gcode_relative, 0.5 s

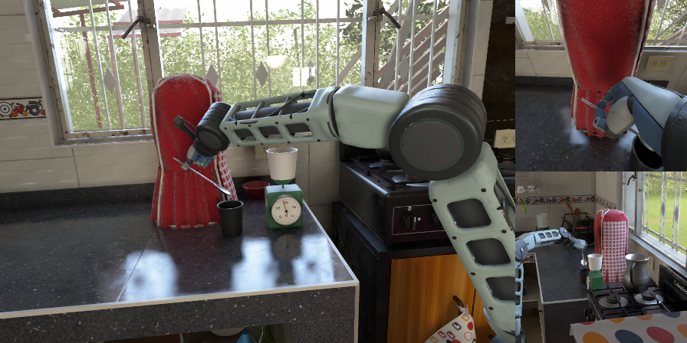R 885 -529 197, 64 -24 -73, -24 -96 11, 0, tips 14 33 90, 16 44 92, 5 37 53, -9 36 47, -19 35 43. Camera 755 333 390, -7 -97 -24, -100 8 -5

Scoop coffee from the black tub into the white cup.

G91 G1 X-24.2 Y4.7 Z14.0 A-1.9 B-20.1 C1.6 S0.5
M100 (thumb) 1.0 0.0 0.0
M100 (index) 1.3 0.3 -1.5
